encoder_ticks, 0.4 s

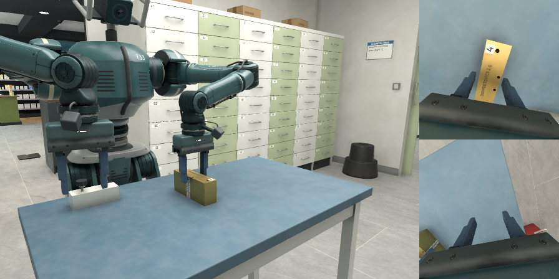R joints 105 44 -115 93 -80 76 -126, 498 -238 129, 0 0 -100, -16 -99 0, 58. L joints 89 27 -105 104 -95 75 -101, 417 73 61, 1 0 -100, 2 -100 0, 58. Torso joints 432. Base. Camera 1056 -373 320, -77 61 -19, 62 79 0
3239,2549,744,3105,1139,2908,619,58,3060,2354,855,3233,965,2906,898,58,432,0,0,2048

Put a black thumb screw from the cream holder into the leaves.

3238,2549,744,3105,1139,2908,619,58,3082,2350,873,3247,989,2929,928,45,432,0,0,2048
